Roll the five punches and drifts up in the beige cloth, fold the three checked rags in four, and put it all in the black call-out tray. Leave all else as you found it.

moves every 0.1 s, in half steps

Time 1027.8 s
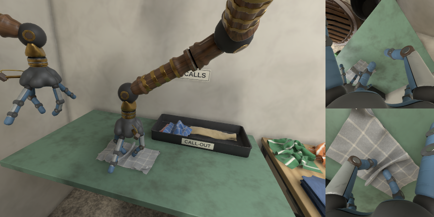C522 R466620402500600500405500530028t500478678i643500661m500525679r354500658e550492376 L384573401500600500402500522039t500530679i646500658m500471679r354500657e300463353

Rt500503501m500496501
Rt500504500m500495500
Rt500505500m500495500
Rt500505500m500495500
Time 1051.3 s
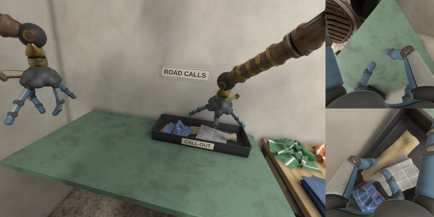C522 R579599456511591541468542415030t500475679i644500660m500525679r354500657e602477346 L384573401500600500402500522039t500530679i646500658m500471679r354500657e300463353

R489462477485520513500
R483464473483524513500
R478464469481524513500e496476508
R476468467483524513500e496478508
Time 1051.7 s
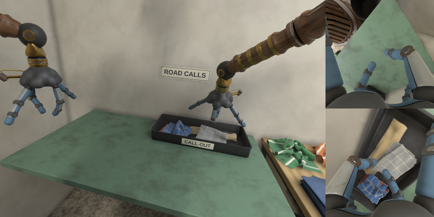C522 R575591450508596528450528418030t500475679i644500660m500525679r354500657e603471346 L384573401500600500402500522039t500530679i646500658m500471679r354500657e300463353

R478472471485526511500
R479480475487528509500
R481484479489530509500
R479484479492530508500
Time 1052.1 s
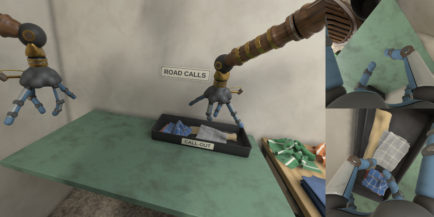C522 R570587444505598519431517430030t500475679i644500660m500525679r354500657e603468347 L384573401500600500402500522039t500530679i646500658m500471679r354500657e300463353

R479486479494530508500
R477486479494530508500e491494512
R477486481492530508500
R477488483492530506500
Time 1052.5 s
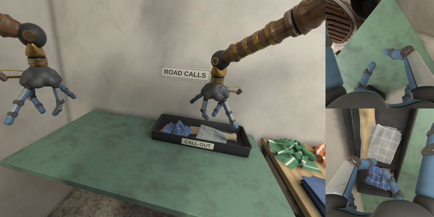C522 R565584440504599512416510447030t500475679i644500660m500525679r354500657e602466347 L384573401500600500402500522039t500530679i646500658m500471679r354500657e300463353

R477490485492530508500
R477492487494530508500
R479492489494530506500
R478494491494530504500e483500519
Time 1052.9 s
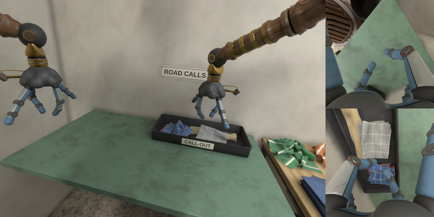C522 R559583438502600507405504468030t500475679i644500660m500525679r354500657e601466349 L384573401500600500402500522039t500530679i646500658m500471679r354500657e300463353

R478494493496532504500
R478494495496532502500
R478494495496530502500
R478494497498530502500
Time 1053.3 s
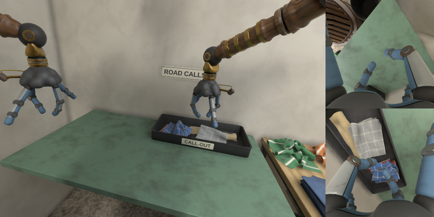C522 R554582437501600503400502492030t500475679i644500660m500525679r354500657e598466351 L384573401500600500402500522039t500530679i646500658m500471679r354500657e300463353

R478496497496532502500e485502513
R478496497496532504500e483502517
R480496499498530504500
R484496501498524502500
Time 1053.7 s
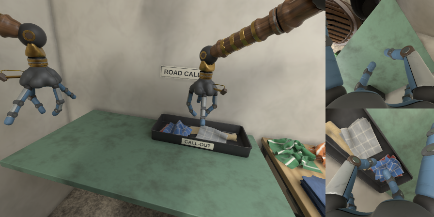C522 R549581437500600501401500516030t500475679i644500660m500525679r354500657e596465353 L384573401500600500402500522039t500530679i646500658m500471679r354500657e300463353

R490498499498516500500
R496500498
R500500496500502500500
hold
hold
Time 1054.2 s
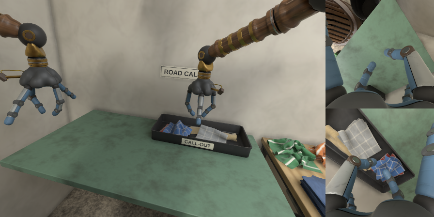C522 R548581437500600500402500522030t500475679i644500660m500525679r354500657e595466355 L384573401500600500402500522039t500530679i646500658m500471679r354500657e300463353

hold
hold
R496500502t500495500m500505500
R488502505502498500500t500494500m500506500
R477506509506496498500
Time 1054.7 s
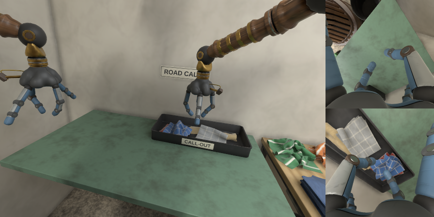C522 R546582438500600501402500521038t500471679i644500660m500529679r354500657e594466355 L384573401500600500402500522039t500530679i646500658m500471679r354500657e300463353

R471508510508496498500
R469508512508496498500e479506519
R471510514508496498500e475504523
R471510514508496496500
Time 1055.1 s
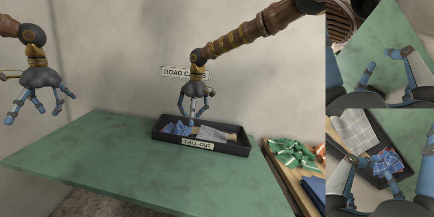C522 R539585442502600507402501518041t500469679i644500660m500530679r354500657e591467359 L384573401500600500402500522039t500530679i646500658m500471679r354500657e300463353

R469512512510496499500
R471514512510496499500
R473516513510496497500
R473518511510494497500
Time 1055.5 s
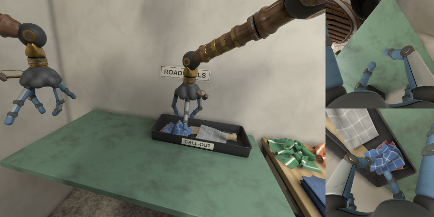C522 R533588445504599514401502514041t500469679i644500660m500530679r354500657e587469361 L384573401500600500402500522039t500530679i646500658m500471679r354500657e300463353

R475520511510494499500
R475520513508496498500
R477522511506498496500e473514517
R479524511506496498500e475514515
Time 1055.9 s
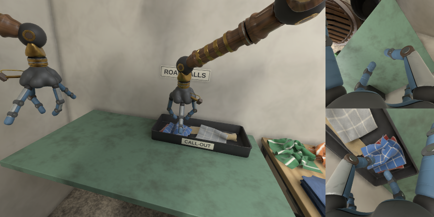C522 R527593449505598519401503511041t500469679i644500660m500530679r354500657e582472364 L384573401500600500402500522039t500530679i646500658m500471679r354500657e300463353

R479526509508496498500
R484530507508496496500
R488530507506496498500
R494532504504498498500
